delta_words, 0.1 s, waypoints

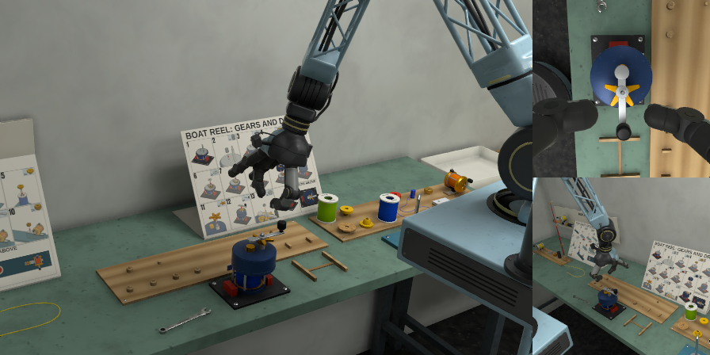R 49 699 1476, -27 96 -11, -50 -4 86, 39, tips 0 -32 158, 30 124 157, 0 30 160, -30 124 157. Base. Camera 926, 3 40 92, 100 -7 0

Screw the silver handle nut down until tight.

R left 1 up 9 away 1 tipnear 2 cw 1 tipleft 5 open 1t500499500i500499501m500501500r500500500 B500500500
